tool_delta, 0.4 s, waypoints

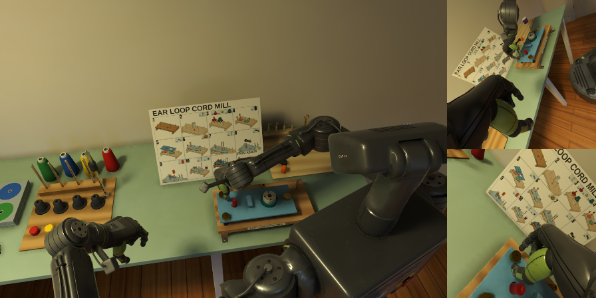R -29 902 684, 0 100 0, -38 0 93, 17, tips 15 25 124, 15 70 126, 7 43 68, -10 41 60, -21 40 54. L -253 774 404, 1 100 0, -61 0 -79, 25, tips 15 -19 125, 15 -74 125, 7 -44 74, -10 -40 66, -21 -39 60. Base. Camera 1770, -2 71 70, 100 3 0

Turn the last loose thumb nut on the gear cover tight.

R500500508499500431501t500499500i500500500m500500504r500500503l501499504 L500501500500500500499t500500500i500500500m500500500r500500499l499500500 B500500500
